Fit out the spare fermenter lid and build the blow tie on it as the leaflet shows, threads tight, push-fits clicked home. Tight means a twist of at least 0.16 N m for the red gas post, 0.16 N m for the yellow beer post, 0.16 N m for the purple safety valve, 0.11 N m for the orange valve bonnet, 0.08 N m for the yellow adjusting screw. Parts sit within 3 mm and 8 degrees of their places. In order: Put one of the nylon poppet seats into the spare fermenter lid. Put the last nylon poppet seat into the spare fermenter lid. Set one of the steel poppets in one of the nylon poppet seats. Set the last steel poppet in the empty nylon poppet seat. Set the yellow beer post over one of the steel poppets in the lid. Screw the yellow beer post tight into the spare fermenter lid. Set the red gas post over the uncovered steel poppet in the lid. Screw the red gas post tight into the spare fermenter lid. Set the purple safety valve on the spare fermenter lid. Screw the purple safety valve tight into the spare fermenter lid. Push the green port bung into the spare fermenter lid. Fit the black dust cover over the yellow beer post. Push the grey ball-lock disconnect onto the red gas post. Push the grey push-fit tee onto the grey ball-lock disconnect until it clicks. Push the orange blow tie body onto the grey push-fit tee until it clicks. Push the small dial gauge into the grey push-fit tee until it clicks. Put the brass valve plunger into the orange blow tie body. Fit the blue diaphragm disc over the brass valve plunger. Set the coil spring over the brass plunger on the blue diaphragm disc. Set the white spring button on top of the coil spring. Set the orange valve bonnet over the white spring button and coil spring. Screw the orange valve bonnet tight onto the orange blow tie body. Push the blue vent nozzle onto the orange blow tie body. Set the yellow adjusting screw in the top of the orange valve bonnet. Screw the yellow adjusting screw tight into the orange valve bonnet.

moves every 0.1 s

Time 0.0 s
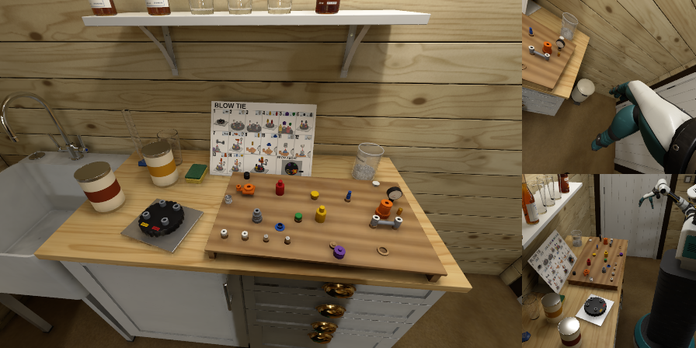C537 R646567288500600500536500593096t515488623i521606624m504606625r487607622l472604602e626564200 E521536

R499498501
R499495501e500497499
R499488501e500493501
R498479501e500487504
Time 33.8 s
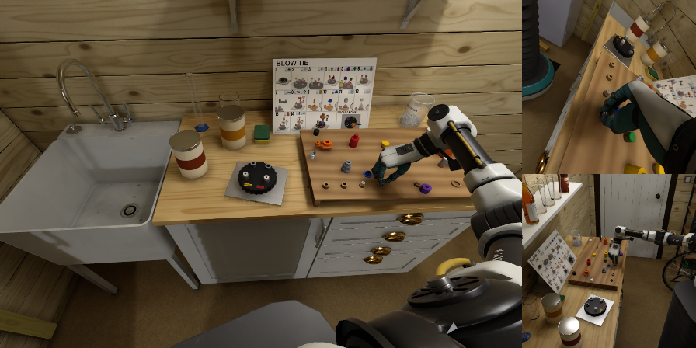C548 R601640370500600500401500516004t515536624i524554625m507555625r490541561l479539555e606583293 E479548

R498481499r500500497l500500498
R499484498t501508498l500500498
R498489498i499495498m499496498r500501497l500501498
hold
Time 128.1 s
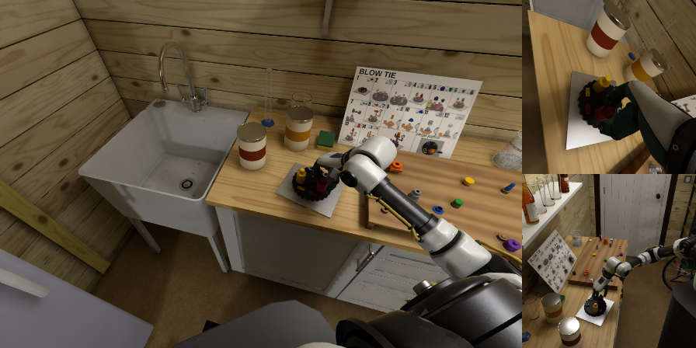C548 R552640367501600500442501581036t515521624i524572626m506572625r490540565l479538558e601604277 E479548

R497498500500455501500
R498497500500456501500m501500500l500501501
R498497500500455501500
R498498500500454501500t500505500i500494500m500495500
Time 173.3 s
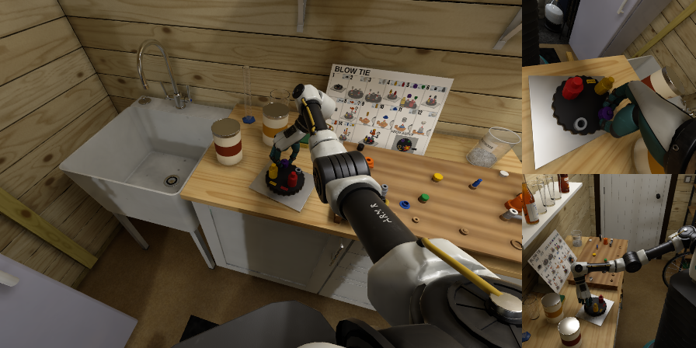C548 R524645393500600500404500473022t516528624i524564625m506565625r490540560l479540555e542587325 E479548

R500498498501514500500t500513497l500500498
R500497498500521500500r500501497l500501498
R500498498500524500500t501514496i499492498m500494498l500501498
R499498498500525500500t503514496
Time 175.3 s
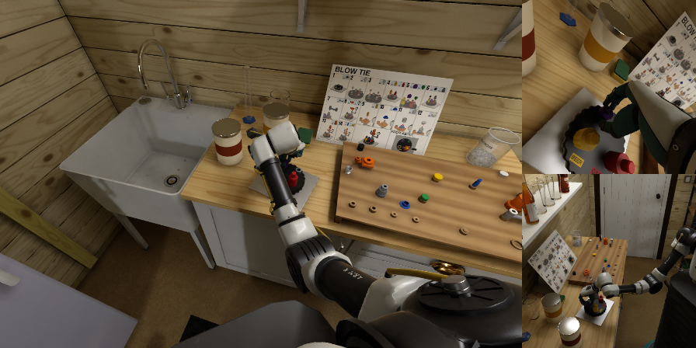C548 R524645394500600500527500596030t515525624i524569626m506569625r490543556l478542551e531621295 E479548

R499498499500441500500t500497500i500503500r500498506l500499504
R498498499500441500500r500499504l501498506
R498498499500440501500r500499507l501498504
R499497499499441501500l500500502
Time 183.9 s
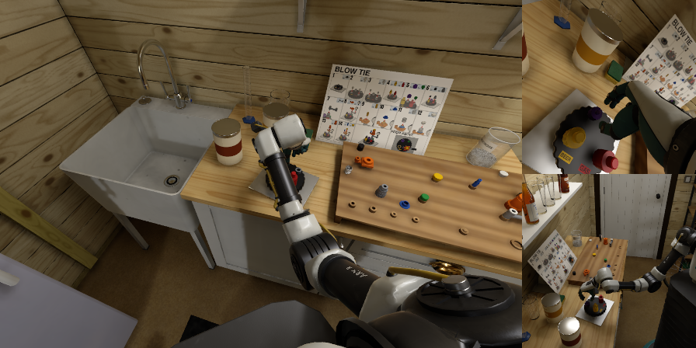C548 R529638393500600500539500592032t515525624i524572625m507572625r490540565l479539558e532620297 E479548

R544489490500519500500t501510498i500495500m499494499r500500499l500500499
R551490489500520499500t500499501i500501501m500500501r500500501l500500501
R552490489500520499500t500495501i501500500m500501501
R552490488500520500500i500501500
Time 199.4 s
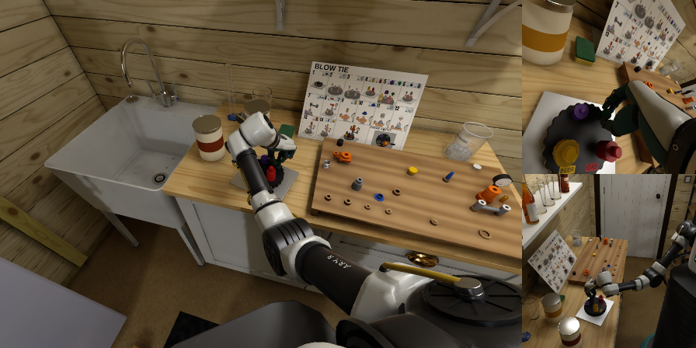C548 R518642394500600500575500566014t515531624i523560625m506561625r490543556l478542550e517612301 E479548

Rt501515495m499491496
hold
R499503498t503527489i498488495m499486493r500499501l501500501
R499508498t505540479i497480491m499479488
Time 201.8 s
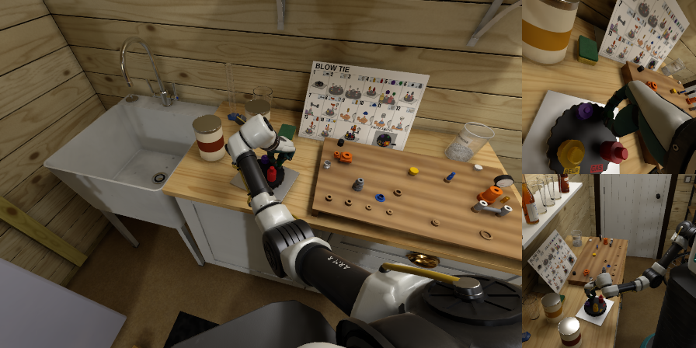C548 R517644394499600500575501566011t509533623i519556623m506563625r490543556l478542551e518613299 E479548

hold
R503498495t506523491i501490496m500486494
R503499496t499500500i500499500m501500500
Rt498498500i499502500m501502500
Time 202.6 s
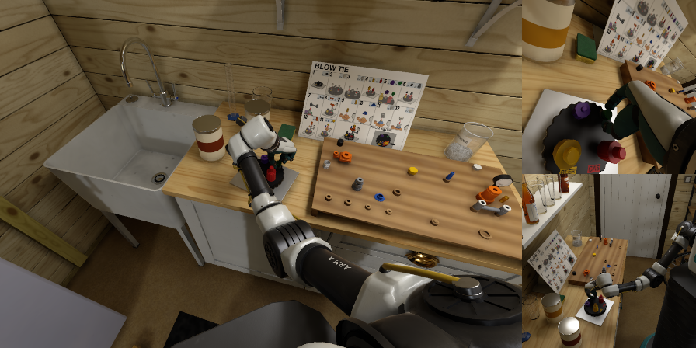C548 R518645393500600500575501566030t511524623i519567624m506571626r490542559l478541553e518613300 E479548

R499496499t504499501i503504501m500499500r500497504l501499505
R500487501i503498501r500498504
R504478503500499500500t501500500i502498500m500501499l501499504
R512478505500496500500t501499500m500501500r500500502l500500502
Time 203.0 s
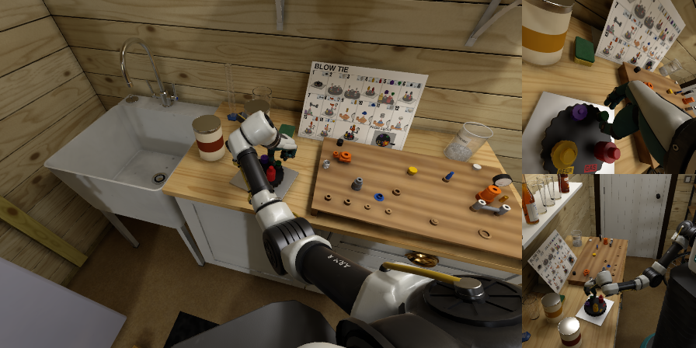C548 R519641394500600500575501566032t514523624i523570625m506570625r490540564l479539558e518612302 E479548

R519485507500491500500r500500502l500500501
R529490511500486500500r500501501
R536492514500483500500
R541493517501481500500
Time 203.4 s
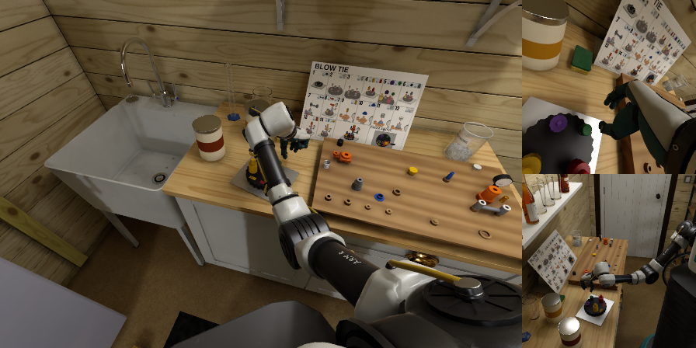C548 R530636399500600499562501578034t515522624i523571625m506571626r490540566l479539559e528613305 E479548

R542494518501481500500
R542493518501481500500
R542493518500481500500
R543493518500480500500
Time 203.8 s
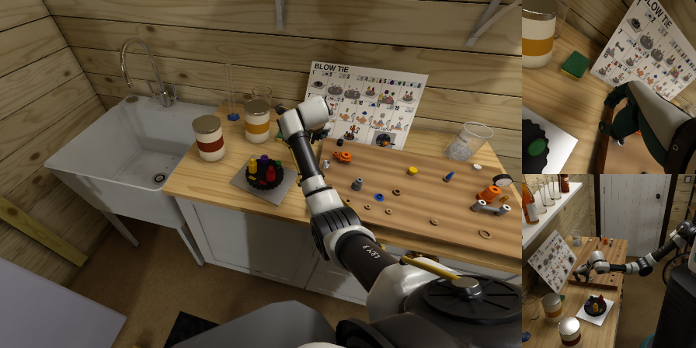C548 R547635407500600499538501592034t515522624i523571625m506571626r490540566l479539559e545611308 E479548

R542493518501481500500
R543492518501481500500
R542492518501481500500
R539493516501481500500
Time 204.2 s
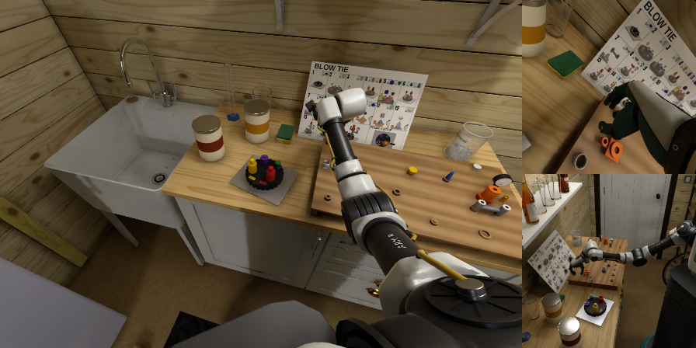C548 R565632415500600499511501599034t515522624i523571625m506571626r490540566l479539559e559603313 E479548

R533495514501482500500
R527498511501486500500
R521503508501491500500
R513511504500495500500
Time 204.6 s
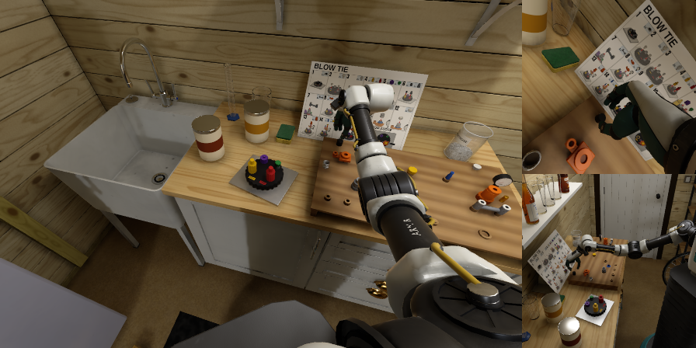C548 R577633421500600500491500600034t515522624i523571625m506571626r490540566l479539559e565593318 E479548

R507516502
R502512499
hold
hold
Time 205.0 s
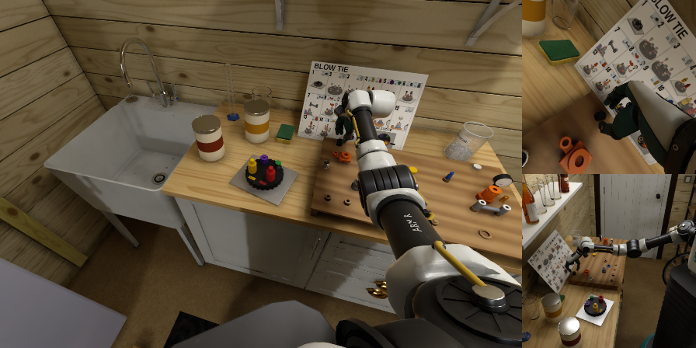C548 R579638421500600500489500599034t515522624i523571625m506571626r490540566l479539559e564591320 E479548

R499497498
hold
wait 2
R499503498
R499508498
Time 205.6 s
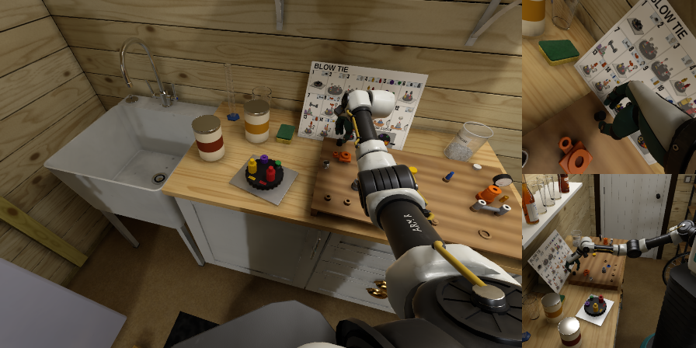C548 R579639422500600500489500599034t515522624i523571625m506571626r490540566l479539559e564591320 E479548

R499510498
R500509498t500504500i500496500m500495500
R499506498
R499503498t500504500i500496500m500494500
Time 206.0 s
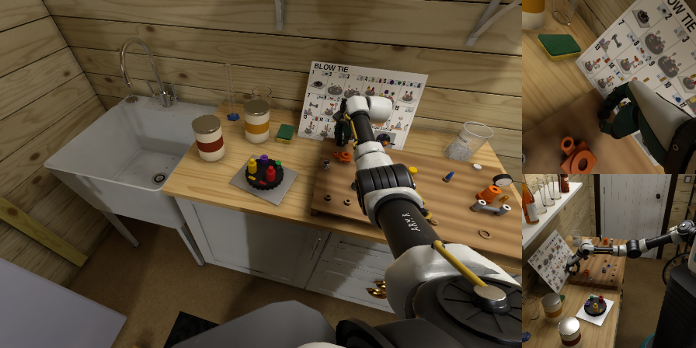C548 R579643422500600500489500599028t515525624i523568625m506567626r490540566l479539559e563591320 E479548

Rt500504500i500496500m500494500
Ri500496500m500494499
Rt500504500i500496500m500494499
Rt500504500i500496500m500495500
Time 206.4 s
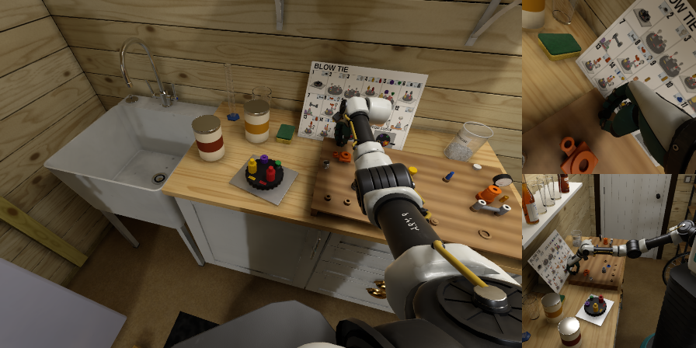C548 R579644422500600500489500599019t515528624i523563625m506561625r490540566l479539559e563591321 E479548

Rt500499500i500496500m500501500
Ri500495500
Rt500506499i500499500m500497499
R499497497t501514497i500498499m500493498r500500498l500500498
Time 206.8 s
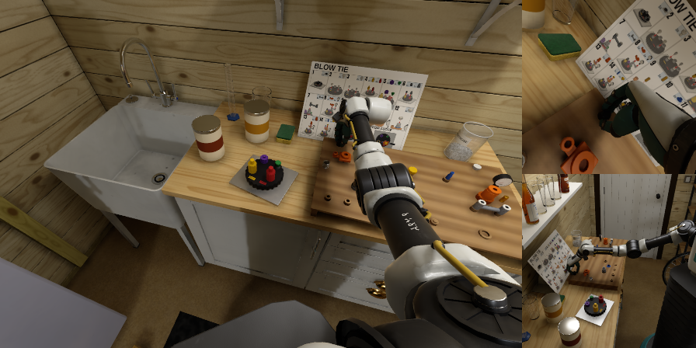C548 R579644422500600500489500599018t515528625i524560626m506561625r490540566l479539559e563591321 E479548

R499491497t501513497r500500497l501500497
R499485498t501512497i499495498m499493498r500500497
R500482498t501512497i499494498m499492497r500500497l501501497
R500483497r500500497
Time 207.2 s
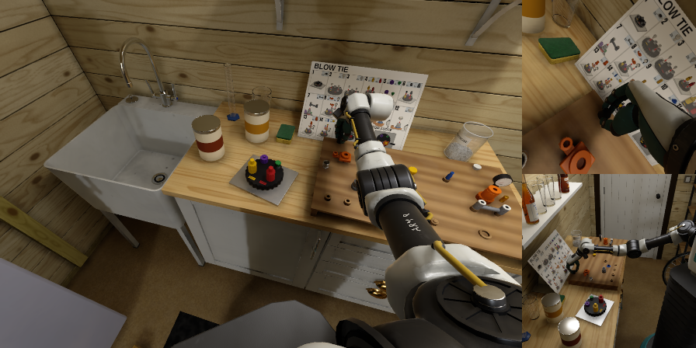C548 R579640422500600500489500599015t516530624i524561625m506559626r490540562l479540556e564591320 E479548

R499488497t501513496r500500497l500500498
Rr500500497l500500498
Rl500500498
Rt500514496i499494498r500501498l500501498
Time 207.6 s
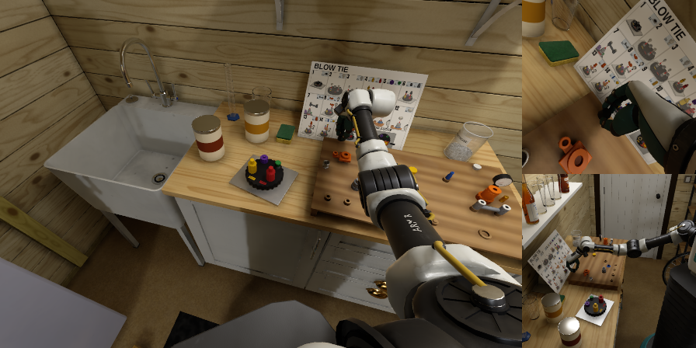C548 R579637422500600500489500599015t516530624i524561625m506559626r490540558l479540553e564591320 E479548

Rm500492496l500501498
R493497496501499500500
R482494491501496499500r499501499l500501499
R469492486501493499500
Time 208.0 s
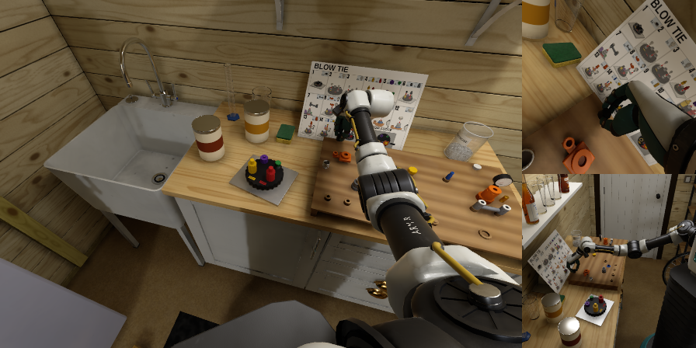C548 R576637420500600501487500599015t516530624i524561625m506559625r490541557l478541551e564594318 E479548

R457489482501491500500t501515496r500501499
R449488479500490500500t501516495i498493497r500501499
R445488477500489500500t501517495m499491496
R445487478501489500500
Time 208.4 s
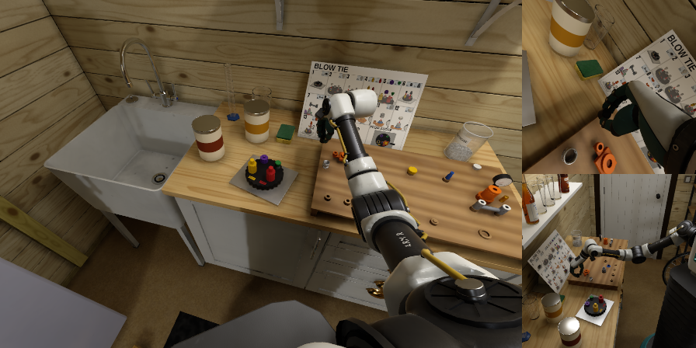C548 R557633413501600502474499596015t516530624i523561625m506559625r490542556l478542551e562604312 E479548

R445487478501488500500i499493498m500491496
R446487479501489500500
R446488478500489500500
R446488478500489500500
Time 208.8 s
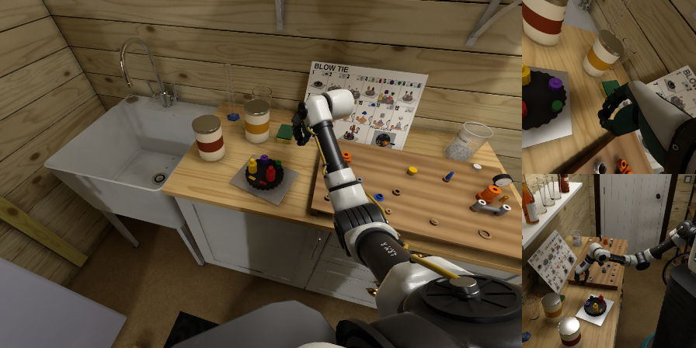C548 R535628405501600503459497591015t516531624i524561625m507559625r490542556l478542551e553610308 E479548

R446487478501488500500
R446487478501488500500
R446488478501489499500
R448488480501489499500
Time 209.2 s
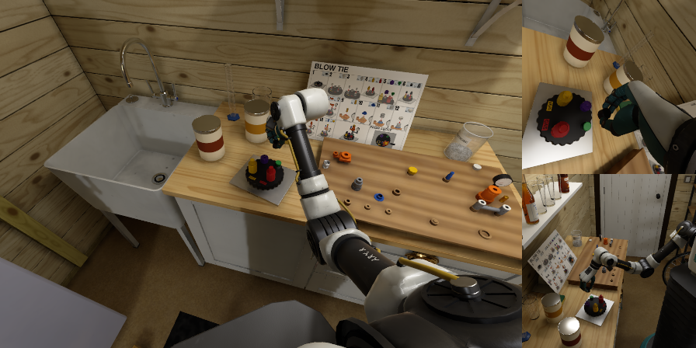C548 R513624396501600505444496583015t516531624i524561625m507559625r490542556l478542551e538613306 E479548

R452489481501488500500
R462494484500490500500
R475503489
R487507494
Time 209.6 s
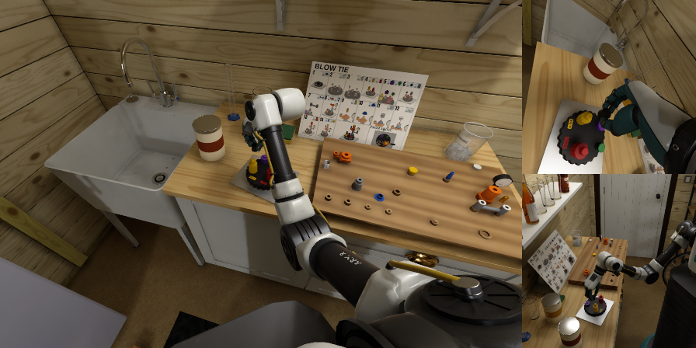C548 R497622390501600506434496575015t516531624i524561625m507559625r490542556l478542551e526613303 E479548

R495505497
hold
hold
hold
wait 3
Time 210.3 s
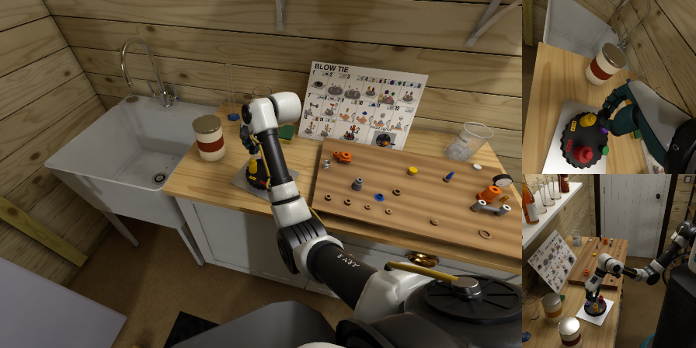C548 R496624390501600505434496575015t516531624i524561625m507559625r490542556l478542551e525614302 E479548

R500502497
R499505495
R499507494
R499506495501500499500
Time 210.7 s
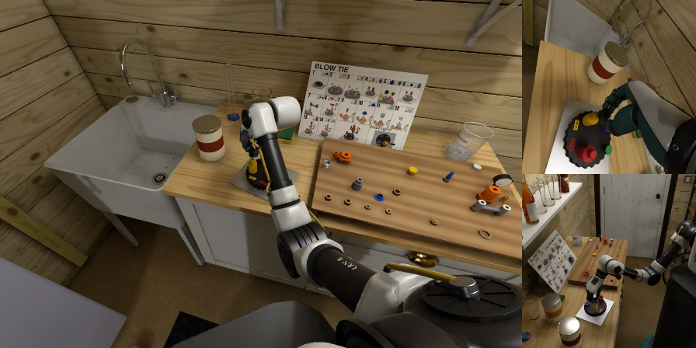C548 R496626389501600506434496575015t516531624i524561625m507559625r490543556l478542551e525615301 E479548

R499508496
R499508497
R499505499
R500502499
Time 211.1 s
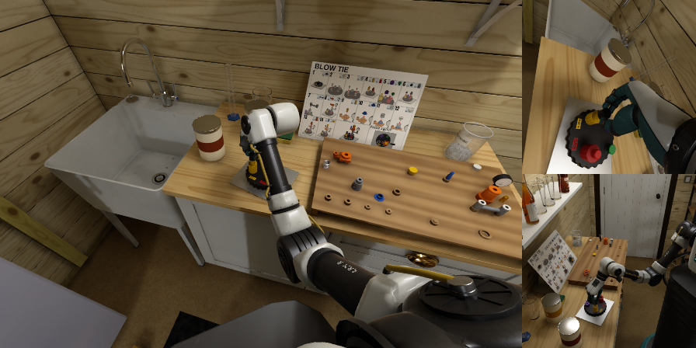C548 R496630388501600506434496575015t516531624i524561625m507559625r490543556l478542551e525617299 E479548

R500501499
R499501498
R499501499t500516495m499490495
R499501499
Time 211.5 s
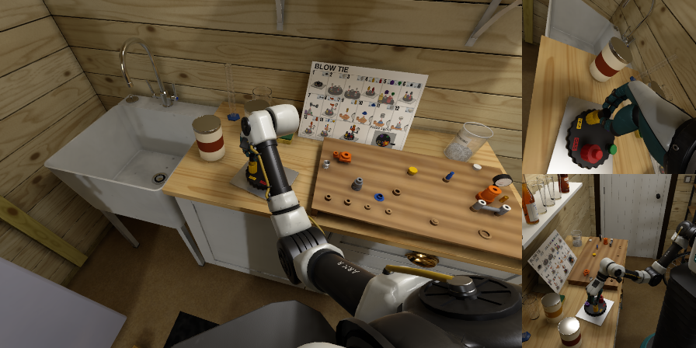C548 R496631388501600506434496575015t516530624i523561625m506559625r490543556l478542551e525617299 E479548

hold
hold
hold
R500503498t501528489i498487496m499485493r500500501l500500501
R500508498t504542478i497480492m499478488
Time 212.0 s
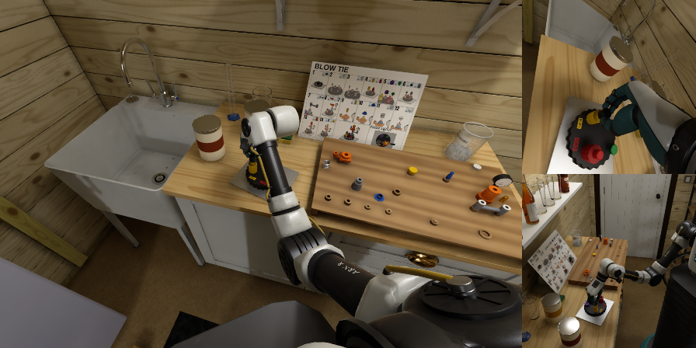C548 R496632388501600506434496575013t516531624i524561625m505559625r490542557l478542551e525617298 E479548

R499511498t505545475i496478490m499477486
R499510499t505545474i496477489m499476485r500501499l501500500
R499510499500500500500l501500499
R500513499i502474489m500477486
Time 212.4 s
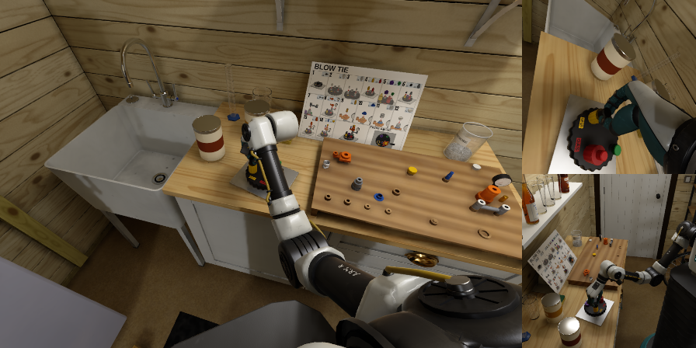C548 R496635389501600507434495575013t519532624i519562625m506558625r490543556l478542551e525618298 E479548

R499517498t500544475
R499521498t503545474i499475489m499478487
hold
hold
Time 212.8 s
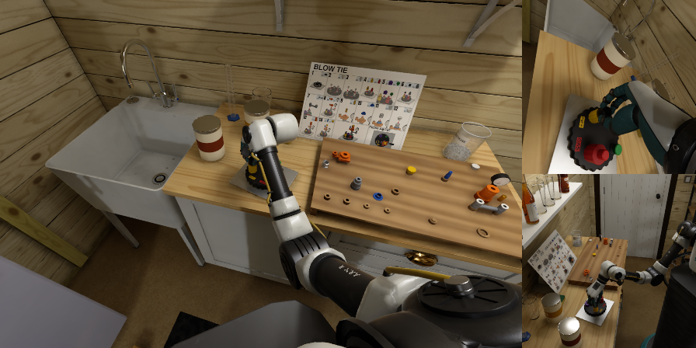C548 R496636390501600508434494575010t521533624i529558624m505557624r490543556l478542551e525619298 E479548

R498513499i491480491
R498507498
R498502499
R498498499t501544474i498474488
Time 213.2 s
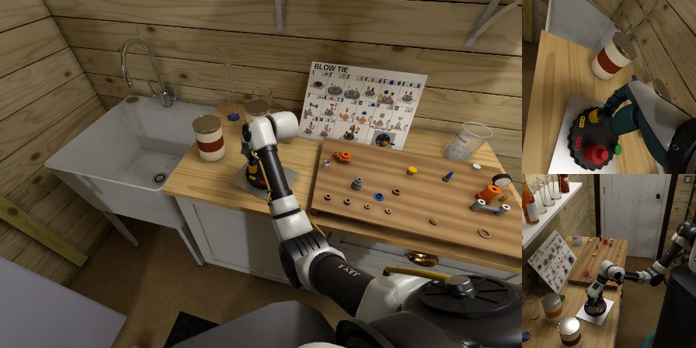C548 R496636389502600506434496575012t521533624i520563626m505557624r490543556l478542551e526618297 E479548

R498497498
hold
R497498498
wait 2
R497497498
R497496498
hold
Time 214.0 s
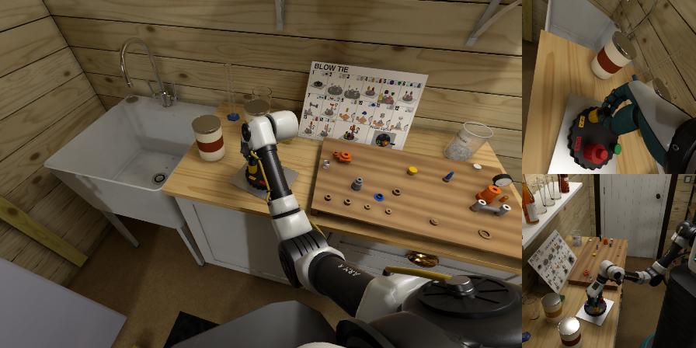C548 R496635388502600506434497575012t521533624i525562626m506557625r490543556l478542551e525618297 E479548

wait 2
R497497498t499525490i497487495m499488494
R497498498t500499500i500499500m500499500
Rt500498500i500502500m500502500
Rt500497500i500504500m501505500
Rt499492500i500510500m501512500r500499502l500499501
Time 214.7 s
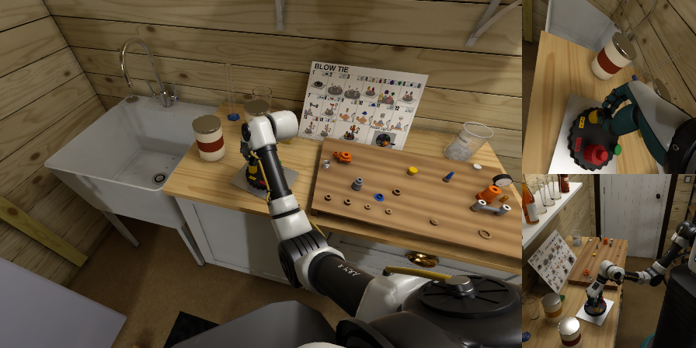C548 R496635388502600506434496575018t521529624i525564626m506559625r490543556l478542551e525618297 E479548

Rt496492500i499507500m501513500r500500504l501497503
Rt495495500m500509500r500499504l500499504
R500496499t496499500m500502500l500499503
R502487498t498501500r500497504l500501504
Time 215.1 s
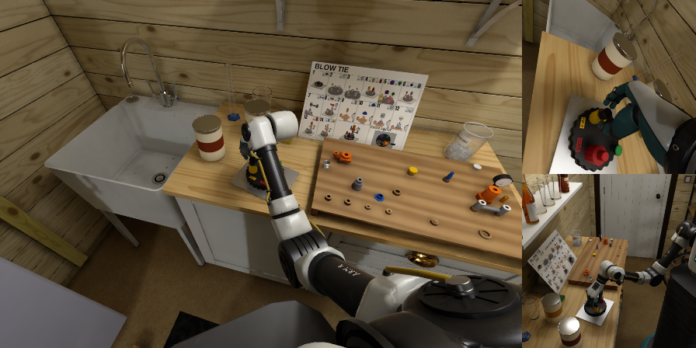C548 R496635388501600506434497575034t516522624i524571626m506572625r490542560l478540555e525618297 E479548

R505476497t499498501i500503500m500502501r500498504l500500503
R516472495500499500500r500499505
R528476493500496500500t499498500r500500502l500500501
R535487491499491500500m500501500r500500502l500500501
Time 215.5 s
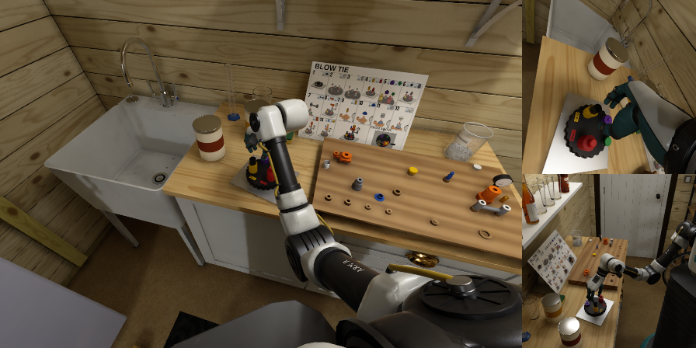C548 R502626387501600506432496574038t515520625i524574626m506573626r490540565l478540558e531617300 E479548

R539496490499486500500
R545500489499485500500
R552502487498485500500l501499501
R554501486498485500500
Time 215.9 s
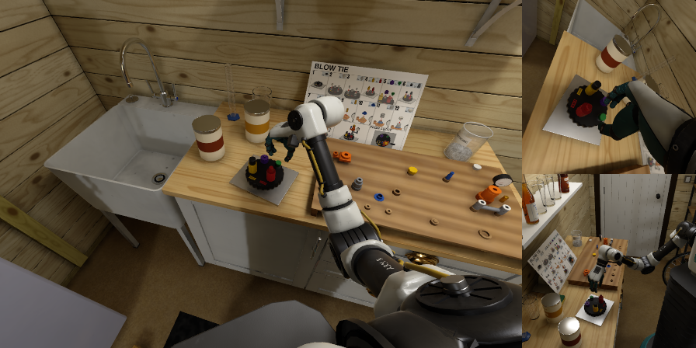C548 R520626383501600505419498559039t515520624i524574626m506574626r490540566l478540559e556616301 E479548

R555501485499485500500
R555501486499485500500
R556502486499485500500
R554502486498485500500
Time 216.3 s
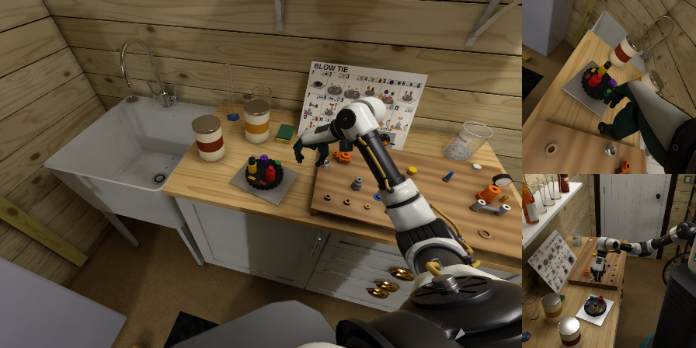C548 R543627377500600503408499540039t515520624i524574626m506574626r490540567l479539559e587605296 E479548

R555502486498485500500
R554502487499486500500
R554502487499486500500
R550501487498485500500
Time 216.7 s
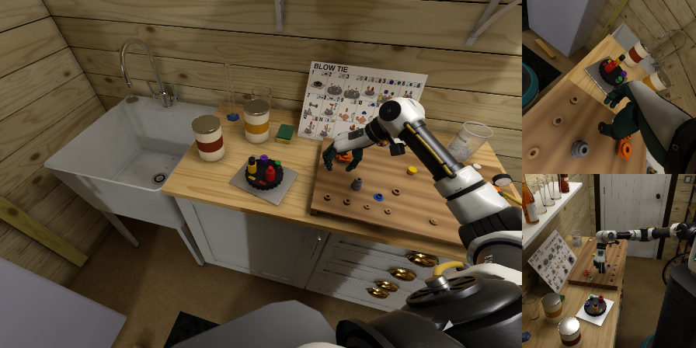C548 R566629372500600502402500520039t515520624i524574626m506574626r490540567l479539559e604588291 E479548

R544502488498486500500
R530507492499491500500
R518512495
R507509497
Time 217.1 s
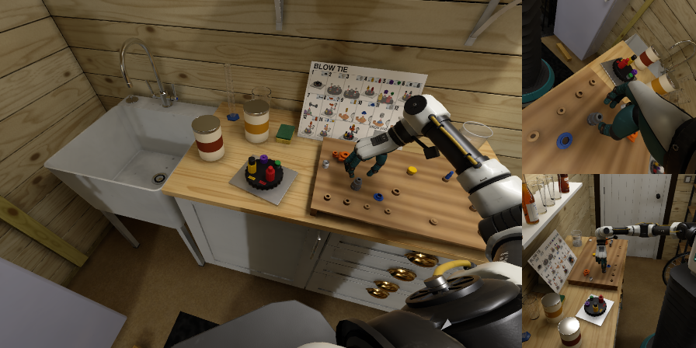C548 R580632369500600500400500507039t515520624i524574626m506574626r490540567l479539559e607583291 E479548

hold
hold
hold
hold
R499507499
